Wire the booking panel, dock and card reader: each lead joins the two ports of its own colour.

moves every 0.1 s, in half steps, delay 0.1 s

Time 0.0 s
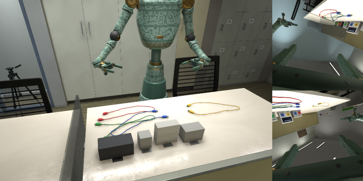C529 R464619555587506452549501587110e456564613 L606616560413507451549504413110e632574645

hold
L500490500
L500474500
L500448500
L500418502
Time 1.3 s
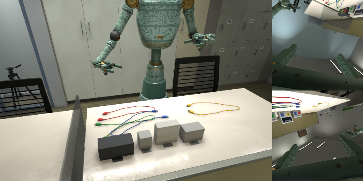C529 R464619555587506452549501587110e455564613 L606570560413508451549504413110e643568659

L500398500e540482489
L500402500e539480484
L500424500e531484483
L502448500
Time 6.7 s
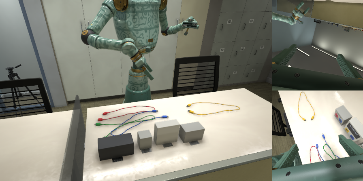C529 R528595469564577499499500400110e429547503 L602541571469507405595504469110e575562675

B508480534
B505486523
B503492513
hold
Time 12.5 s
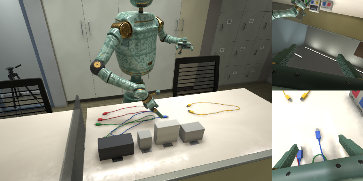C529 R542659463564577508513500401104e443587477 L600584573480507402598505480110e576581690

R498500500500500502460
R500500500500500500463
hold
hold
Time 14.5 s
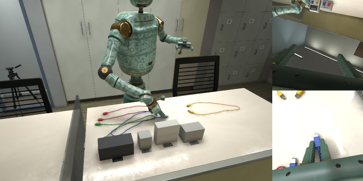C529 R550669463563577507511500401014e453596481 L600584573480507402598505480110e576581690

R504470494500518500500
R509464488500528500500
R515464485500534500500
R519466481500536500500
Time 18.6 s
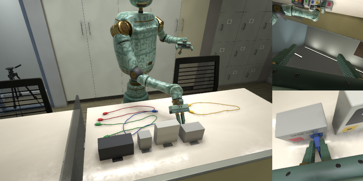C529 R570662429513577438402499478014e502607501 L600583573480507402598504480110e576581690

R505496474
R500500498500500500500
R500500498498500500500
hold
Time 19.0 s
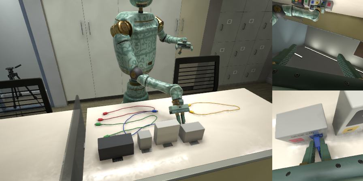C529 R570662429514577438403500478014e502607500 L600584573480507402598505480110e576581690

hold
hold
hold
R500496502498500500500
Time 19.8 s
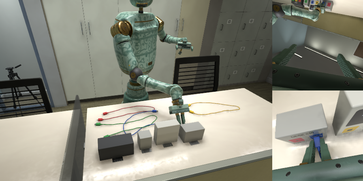C529 R570662429514576437402500478014e501607501 L600584573480507402598505480110e576581690

hold
hold
hold
hold
R502496496494498498500
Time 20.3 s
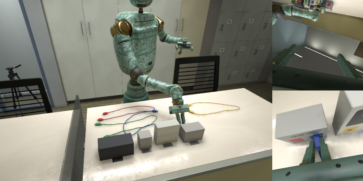C529 R570662429514577437402499478014e502607501 L600583573480507402598505480110e576581690

hold
R502496492496500498500
R505496488
R505496486
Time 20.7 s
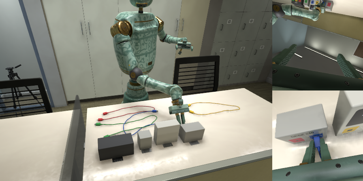C529 R570662428514576436403500478014e501607501 L600583573480507402598505480110e576581690

R505496484
R505496480
R505496476
R507496472
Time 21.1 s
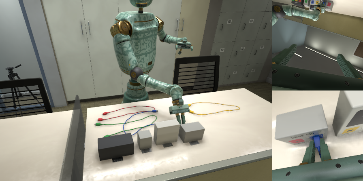C529 R570662428514576436402499478014e502607500 L600583574480507402598504480110e576581690

R508496468
R510496464
R510496460494498498500
R502506494500500500500
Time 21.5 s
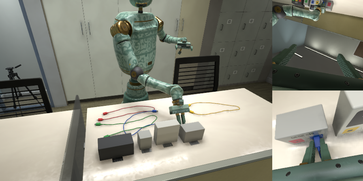C529 R570662428513576437402499478014e503606500 L600583574480507402598504480110e576581690

hold
hold
hold
hold
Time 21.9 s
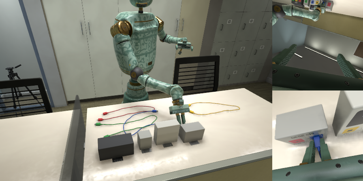C529 R570662428513576437402499479014e503606500 L600583573480507402598504480110e576581690

hold
R500506496
R500506500
R502506496502500500500
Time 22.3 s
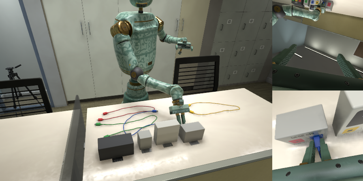C529 R570662428513576436402499478014e503607500 L600583573480507402598504480110e576581690

R502504492
hold
hold
R500502498500500500500
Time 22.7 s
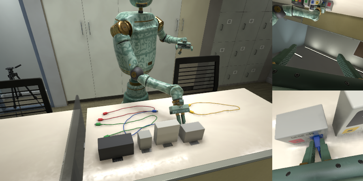C529 R570662428513576437402499478014e503606500 L600583573480507402598504480110e576581690

hold
hold
hold
R500500500
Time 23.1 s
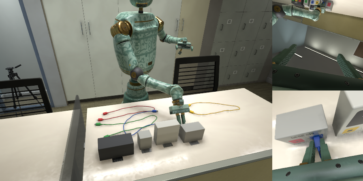C529 R570662428513576437402499478014e503607500 L600583573480507402598505480110e576581690

hold
hold
hold
R500500500500500500515
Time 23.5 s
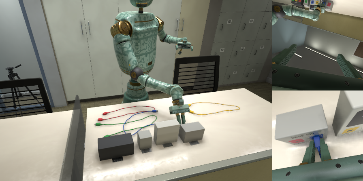C529 R570662428513576437402499478014e502607501 L600583573480507402598505480110e576581690

hold
hold
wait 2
R498496502
R498488504502500500500
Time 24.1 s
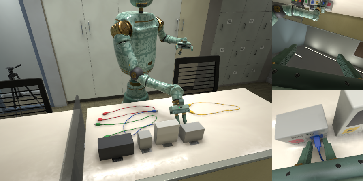C529 R571662428513576437402499478029e503607501 L600584573480507402598505480110e576581690

R493476516502492500497
R482462533502482500500
R470456543500474500500
R464462546500466500500
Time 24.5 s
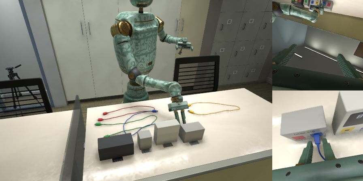C529 R569657432517577439404499472026e497610503 L601584573480507402598505480110e576581690

R460470550502464500500
R455476552502464502500e408512504
R451484552500464502500
R449488552500464500500
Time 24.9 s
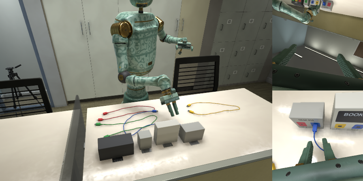C529 R560650443532577446415499448026e478615506 L600584573480507402598505480110e576581690

R447492554502464500500
R447498552502464500500
R447502552502464500500
R445504551502464500500
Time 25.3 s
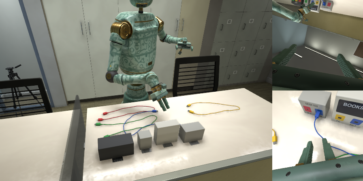C529 R549648455546577456432499427026e456612506 L600583573480507402598505480110e576581690

R445506551502462502500
R447510554502462502500
R447516554502464500500
R447522552502464500500
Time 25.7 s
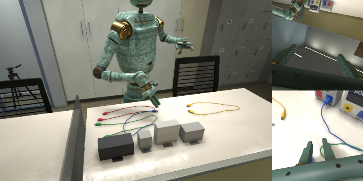C529 R537649467555578471455499411026e437603502 L600583573480507402598505480110e576581690

R452530548502464500500
R464538542502464500500
R478538531502466500500
R493528518502470500500
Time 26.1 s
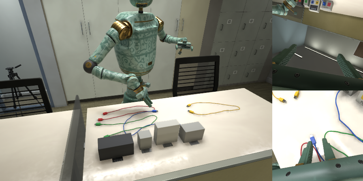C529 R528654476561578486478500403026e426591497 L600583573480507402598505480110e576581690

R500516506502480500500
hold
hold
hold
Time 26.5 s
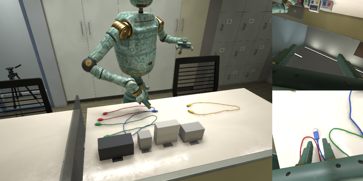C529 R526660479562578498496500400026e427586490 L600584573480507402598505480110e576581690

R502502502
R516514505498498500500
R528528507
R532532506
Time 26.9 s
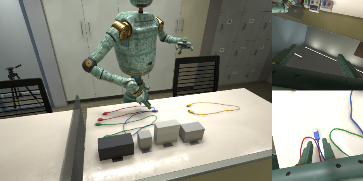C529 R528661480562578498497500400026e428588490 L600583573480507402598505480110e576581690

R528532501
R520524501
R512514501
R504506500
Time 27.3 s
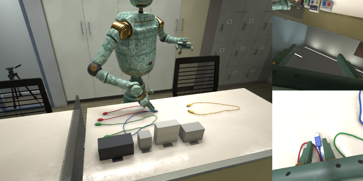C529 R534668480562578498497500400026e434595493 L600584573480507402598505480110e576581690

hold
hold
R500500500500500500474
hold
hold
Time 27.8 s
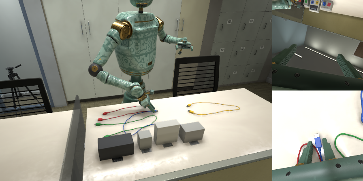C529 R534669480562578498497500400017e435596493 L600584573480507402598505480110e576581690

hold
R500494500
R500484498
R498468492500506500500
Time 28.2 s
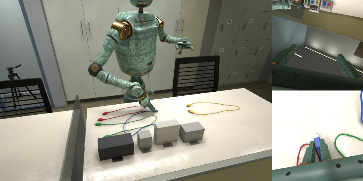C529 R535668480562578498497500400014e435596493 L600584573480507402598505480110e576581690

R499452482500518500500
R499444470500528500500
R500444460500534500500
R498450450498536500500
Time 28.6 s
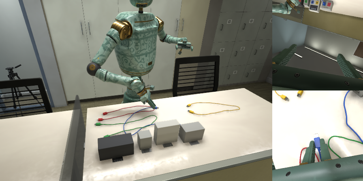C529 R534657475561579489481500402014e432595494 L600583573480507402598505480110e576581690

R497460444498536500500
R497466438500536500500
R499472434500536500500
R497480432498536500500
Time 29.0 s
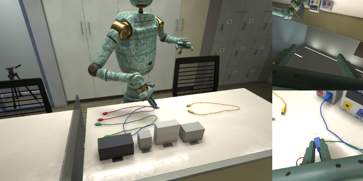C529 R534649462555579472455500411014e433598497 L600583573480507402598505480110e576581690

R497486430498536500500
R497494430500536500500
R497502432500536502500
R497510432498536502500
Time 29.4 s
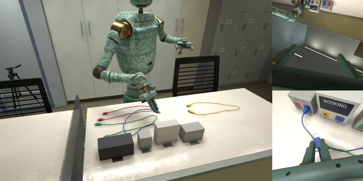C529 R533647447546579458432500426014e440603498 L600583573480507402598505480110e576581690

R497520434498536500500
R497528438500536500500
R499536444500536500500
R498542454498536500500
